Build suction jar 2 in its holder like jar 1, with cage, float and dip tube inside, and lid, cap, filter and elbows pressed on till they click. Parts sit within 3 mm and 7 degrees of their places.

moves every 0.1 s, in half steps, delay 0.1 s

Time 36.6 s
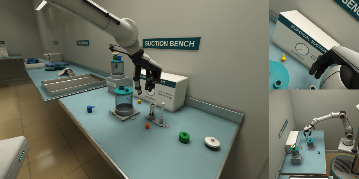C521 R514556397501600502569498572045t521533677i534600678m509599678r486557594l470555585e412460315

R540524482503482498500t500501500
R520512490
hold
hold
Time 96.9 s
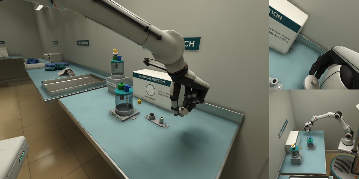C521 R551565365505600501584495554045t522532677i533598678m508599678r486558582l470558574e428467311

R404442565500492504500
R404444565500492504500t500512498r500502498
R404446565499492503500
R406448564501494502500
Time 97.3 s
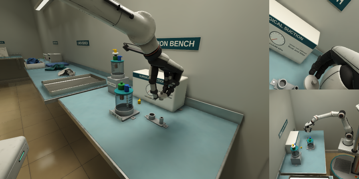C521 R528551381504600502580496559045t522532677i533598678m508599678r486560580l469559572e413459311

R403450563501494502500
R399452566499492503500
R401456567499490503500
R401462567500492504500
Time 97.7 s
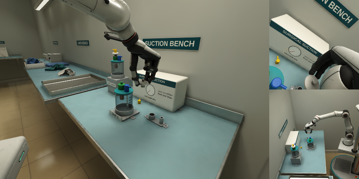C521 R507541395504600502577496563045t521532677i533598678m508599678r486561579l469559572e400455309

R401472567502492503500
R404486565501492502500
R430510546501494502500
R463530523
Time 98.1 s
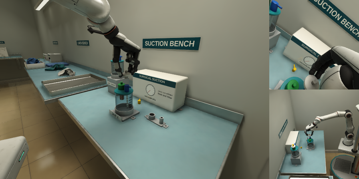C521 R486535410504600502573496568045t521532677i533598678m508599678r486561579l469559572e393453308

R485524507
R496508500
hold
hold
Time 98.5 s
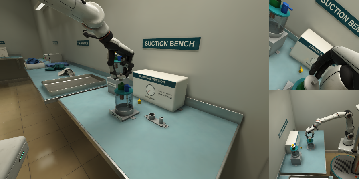C521 R481539413503600502573496569045t521532677i533598678m508599678r486561579l469559572e392453309

hold
hold
R500498496
R501498494
hold
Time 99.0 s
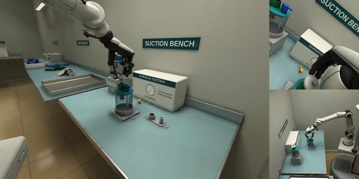C521 R481539413502600502573497569045t521532677i533598678m508599678r486561579l469559572e392453309

hold
hold
R500510500499500498500
R499520503
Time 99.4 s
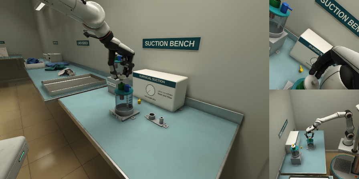C521 R481539413503600502573496569045t521532677i533598678m508599678r486561579l469559572e392453308

R499524503
R499520498
R500512496
hold
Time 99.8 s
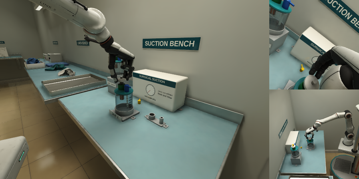C521 R481545414503600502573497569045t521532677i533598678m508599678r486561579l469559572e393454310

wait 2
Rt501506499i500497499m500497499
Rt500501500i500499500m500499500
Rt500499500i500501500m500501500
Rt500499500i500502500m500502500
R499498498t500498500i500503500m500503500
Rt500497500i500503500m500503500
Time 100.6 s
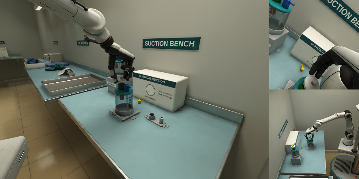C521 R481545414503600502573496569048t521530677i533599678m508600678r486561579l469559572e393454310

Ri500503500r500500501l500500501
Rt500499500i500503500r500499502l500499502
R500490496m500501500r500497509l501497507
R500478496t500501500r500498506l501498505
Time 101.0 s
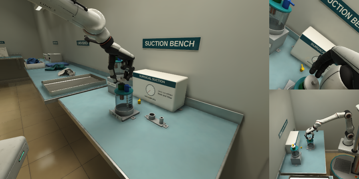C521 R481545414503600502573496569054t521528677i534603678m509603678r486561580l469559573e393454310

R497468495501500497500r500496506l501498507
R496468493r500498505l501499505
R496478493502498499500r500498504l501499505
Rr500500503
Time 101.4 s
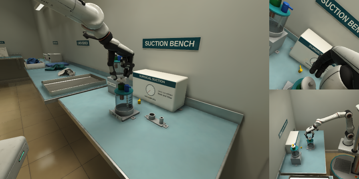C521 R481539413504600502573495569054t521529677i534604678m509604678r486556589l470555581e392453308

Rr500501502l500500502
R499498498r500501502
hold
Rt500506500i500494500m500495500
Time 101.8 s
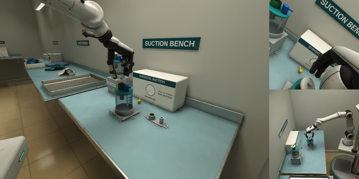C521 R481538413504600503572495569054t521529677i534604678m509604678r486557593l470555585e392453308

Rt500512500i500489500m500489500
R501500497t500512500i500488500m500488500
Rt500511500i500488500m500488500
Rt501503499i500498499m500498499
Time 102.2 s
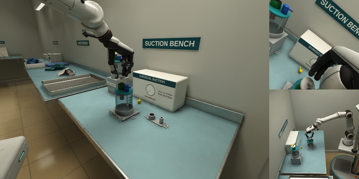C521 R481538413504600503572495569030t521540677i534592678m509592678r486557593l470555585e392453308

Rt501515496i499493498m500493497r500501497l501501497
Rt500502500i500497500m500497500r500500501l501500500
Ri500498501l500500501
Rt500501500i500499500m500499500r500500501l500500501
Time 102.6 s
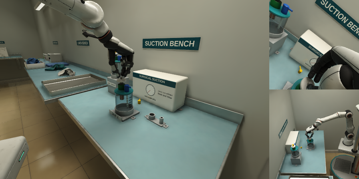C521 R481538413504600503572495569015t522549675i533586678m509586677r486557593l470555584e392453308

Rt502519494i499491497m500491496r499501497l500501497
Rt500504499i500498499m500498499r499500500l500500499
Rt501508498i499495499m500496499r500500498l500500498
Rt499488504i501505502m500506503r500500502l500500502
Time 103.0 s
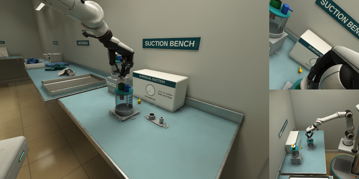C521 R481538413504600503572495569003t522557673i533582676m509581675r486557592l469556583e392453308

R498500497t499490503l501500502
hold
R499500498
R501504497i500501500
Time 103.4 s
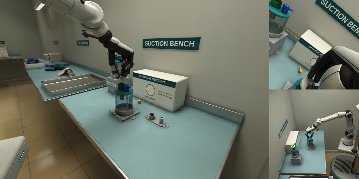C521 R481539413504600503572495569017t521547676i534585678m509586678r486557594l470556585e392453308

R501510497
R499518498
R499528498
R499532498
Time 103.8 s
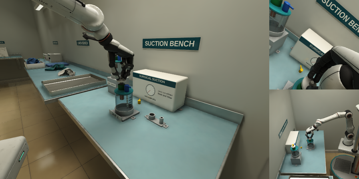C521 R481541413505600503572495569018t521546677i534586678m509586677r486557594l470556585e392453308

R500546496
R500550496m501501501
R501548497t501502500i500500501
Rt501503500
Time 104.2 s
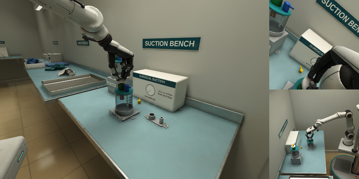C521 R481542413505600504572494569019t520545676i534586678m509585677r486557594l470556585e392453309

Rt502510498i499497499m500498500r500500498l500500498
Rt502516496i499494498m499495498r500500496l501500496
R500536496t502515496r500500497l501500497
R501510497t502508498i500497499m500501500r500500499l501500500
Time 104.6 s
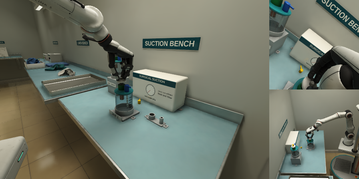C521 R481542413505600503572494569016t520546676i534587678m509582676r486557591l470556582e392453309

R506476501498506501500t501500500i500501500m501507502r500500503l500500503
R511434510500514500500t501496501i500501500m501508503
R518428522502526499500m500505501
R528472534500542500500
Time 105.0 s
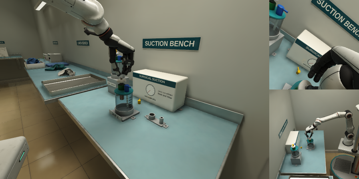C521 R482536414504600502576495565018t521548676i534587678m509587678r486557593l470556584e392453309

R539520547500554500500i500501500
R545548552500560500500
R546564554500562500500
R543576553499560498500
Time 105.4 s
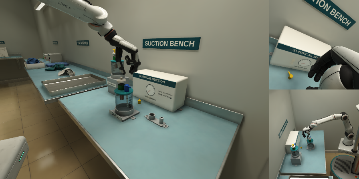C521 R491538425504600501596496528024t521544677i534589678m509589678r486557594l470556584e399458322

R541580550501556497500
R537582543501552497500
R534584540501548497500
R530590536501542497500
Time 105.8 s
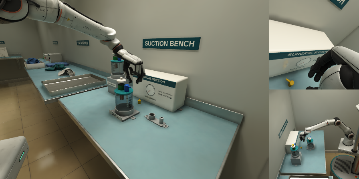C521 R500556435504600499599496486024t521544677i534589678m509589678r486557594l470556584e410473344

R526594531499536498500
R519586523499526498500
R510566512501514497500
R504538502502506499500
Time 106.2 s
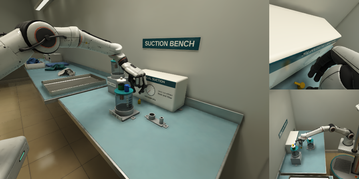C521 R505575442505600498593495463024t521544677i534589678m509589678r486557594l470556584e418495361

R502514499
hold
hold
hold
R502512496500502500500t500497500i500503500m500503501
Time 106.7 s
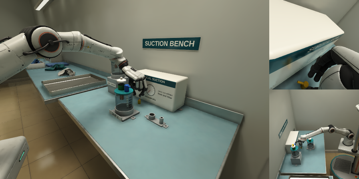C521 R505579442505600498592495462024t521544677i534589678m509589678r486557594l470556584e419498363

R507528496500504500500
R510540496500504500500m500502500
R507538496
R502530496
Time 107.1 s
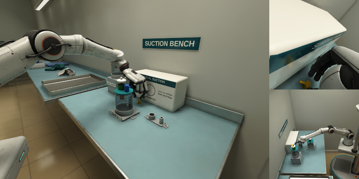C521 R507584442505600498591495460029t521541677i534592678m509592678r486557594l470556584e420502364

R499522498
R499512498
hold
hold
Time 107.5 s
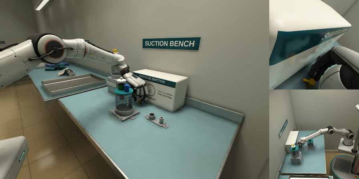C521 R507590442505600498591495459029t521541677i534592678m509592678r486557594l470556584e421504365

hold
Rt500504500i500497500m500498500
Rt500507500i500494500m500495500
Ri500494500
Rt500506500i500494500m500495500
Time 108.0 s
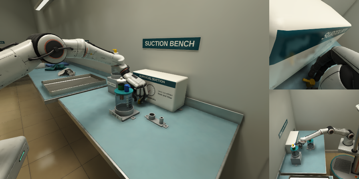C521 R507590442505600498591495459023t521545677i534589678m509590678r486557594l470556584e420503365

Rt500505500i500494500m500495500
Rt500505500i500494500m500495500
Rt500502499i500498499m500500499
Rt501508497i499497498m500497498r500500499l500500499
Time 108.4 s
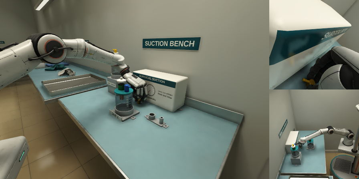C521 R507590442505600498591495460013t521549678i534583679m509584678r486557594l470556584e420503365

Rt501515495i498494497m500494497r500500496l501500496
Rt501516495i498493498
R498494497r500500496l501501496
R497470495t501514496r500500496l501501496
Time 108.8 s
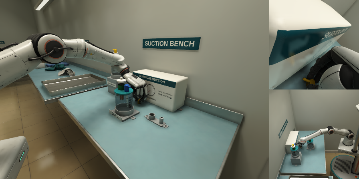C521 R507590442505600498591495459010t521552676i534582678m509584677r486557590l470556581e420503365

R495438492500496500500m499493497r500501496
R485406483500488500500t501515495i499492497r500501496l500501497
R476388473500480500500r500501496l500501497
R469384465500472500500t502516495i498492497m500492497r499501496l500501497
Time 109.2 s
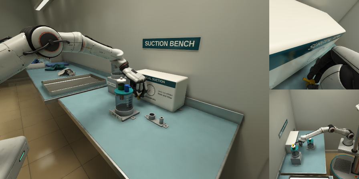C521 R506579440505600498593495463010t521552676i534582678m508584677r486557585l470557577e418495361

R466392460498468501500r499501497l500501497
R462398455498466501500r499501497
R457398451500462500500r500502498l500501498
R454398449501458502500
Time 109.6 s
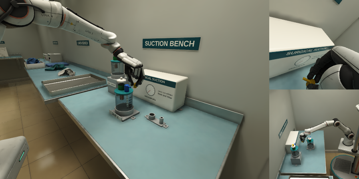C521 R499555433505600499599494486009t521552676i534582678m509584678r486558581l469559573e410473345

R452400445501456502500
R448412440500454500500t501516495r499502499
R444426434500450500500
R450456444498454501500
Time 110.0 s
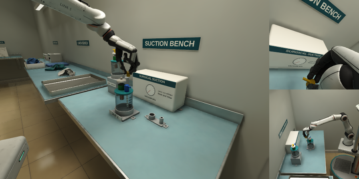C521 R488534421506600501598494520009t521552676i534582678m509584678r486560580l469559572e398457322

R469500463499470503500
R485530483499486503500
R496522493
hold
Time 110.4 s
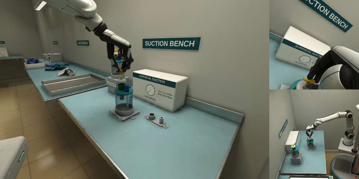C521 R480532413505600502590494543009t521552676i534582678m509584678r485561579l469559572e390453309

hold
hold
R501510497502490499500
R501518497502480496500
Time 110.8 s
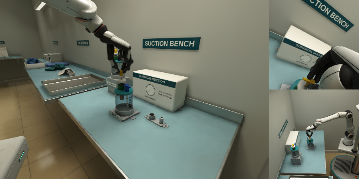C521 R480533413505600502590495543009t521552676i534582678m509584678r485561579l469559572e390453309

R502520496
R501516497502494499500
R499512498
hold
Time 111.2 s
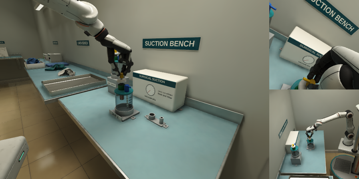C521 R481536413507600503585493551009t521552676i534582678m509585678r485561579l469559572e390453308

hold
R501500497
hold
hold
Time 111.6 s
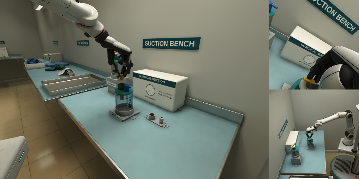C521 R481538413506600503585493552009t521552676i534582678m509585678r485561579l469559572e390453308

R501510497t503525491i498488496m500487494r500500501l501500501
R501520497t504533486i497484494m499482492
R500526496t504534486
R500536496m499483492r500500499
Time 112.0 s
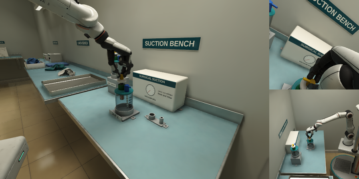C521 R481539413507600504585492552008t521553676i534581678m508584677r485561580l469559573e391453308

R501546497t504534485i496484493l500500499
R502552496i496484494m500484493
R501552494
R501548494
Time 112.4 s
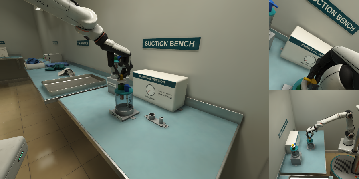C521 R481540414508600505585491552007t522553676i533580677m508583676r486561580l468559572e391453309

hold
R501544494496502505500
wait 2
R501534494
R501522494
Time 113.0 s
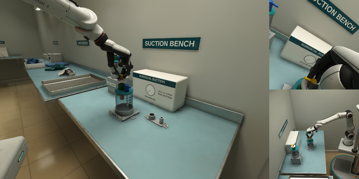C521 R481540414508600505585491551007t522553676i533580677m508583676r486561579l468559572e391453309

R501514494
R501508494
R501506494
hold
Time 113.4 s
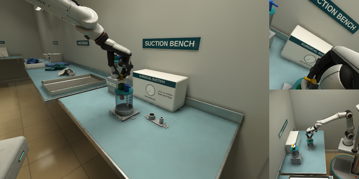C521 R481540413507600504585492551008t522553676i533580677m509584676r486561579l468559572e391453309

hold
R500500496
R500492496
R500488496500496500500
R500488496500492500500
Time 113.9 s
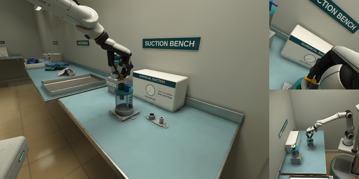C521 R481540413506600503585493552008t522553676i533580677m509584677r486561579l468559572e391453309

R500494496500494500500
R501502497500496500500
R499506498
R498508497
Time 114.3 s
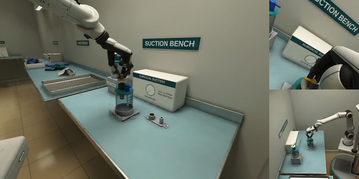C521 R481540413506600504583493555008t522553676i533580677m509584677r486561579l468559572e391453308

R498504497
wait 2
Rt502518494i498492497m500492497
Rt500501500i500499500m500499500
Rt500499500i500501500m500501500
Rt500499500i500502500m500502500
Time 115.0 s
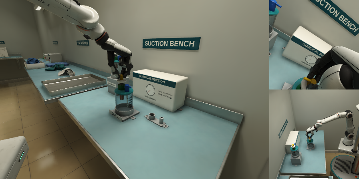C521 R481540413507600504583492555010t522551677i534581678m508584677r486561579l468559572e391453308

Rt500499499i500502500m500502500
Rt500498500i500503500m500503500
Rt500491500i500509500m500509500r500500504l501498504
Rt500491500i499510500m500507500r500498505
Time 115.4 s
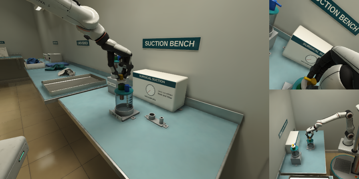C521 R481540413506600504583493555015t522549676i534584678m509587677r486561579l468559572e391453308

Rt500494500m500503501r500497510l501497508
Ri500502500m500499501l500499505
R499486498r500500505l500499503
R499464498i501499500r500500503l501500502
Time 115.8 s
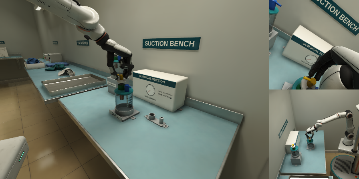C521 R481540413506600503583493555031t522541676i533593678m509593678r486557590l469556580e391453308

R487446487i500499500r500500503l501500502
R467440466l501500502
R447452446r500500502l500500502
R431476432l500500502
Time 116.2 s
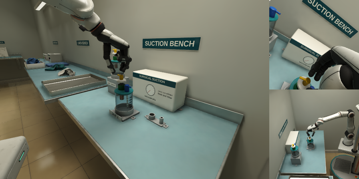C521 R476530409507600504583492555030t522541676i534592678m509592678r486558593l470556582e387452303

R432498434
R447508446499500503500
R466508465
R486504485l501499501
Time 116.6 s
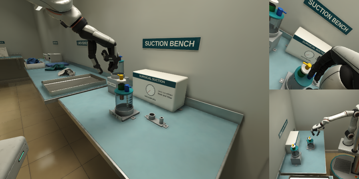C521 R464529396507600505583492555030t522541676i534592678m509592678r486558594l469556584e376452288

hold
hold
hold
hold
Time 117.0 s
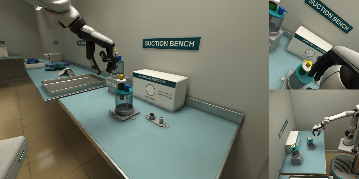C521 R463529396506600504583493555030t522541676i534592678m509592678r486557594l470555585e375452287

hold
hold
hold
hold
